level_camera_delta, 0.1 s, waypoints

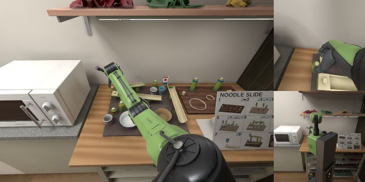R -182 481 677, -33 94 11, 31 0 95, 48, tips 15 15 125, 24 78 125, 6 78 125, -10 40 66. Base. Head -49 39. Camera 602, 0 63 78, 100 0 0

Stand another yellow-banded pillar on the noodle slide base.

R501525500500500500501t500499500i501500500m500501500r500500500 B500500500 E502500
